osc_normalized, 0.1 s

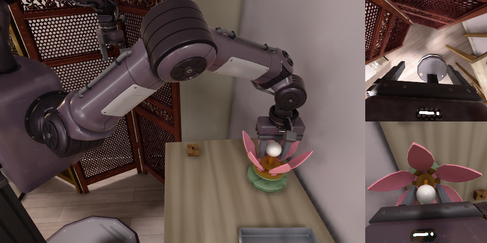R 452 -542 102, 6 4 -100, -55 84 0, 50. L 480 146 237, 0 0 -100, 0 -100 0, 110. Base. Camera -110 -655 577, 65 51 -57, 60 -80 -3

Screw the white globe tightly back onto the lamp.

[-0.002, 0.003, 0.000, 0.000, -0.001, 0.332, 0.09, 0.000, 0.000, 0.000, 0.000, 0.000, 0.000, -1.00, 0.000, 0.000, 0.000]
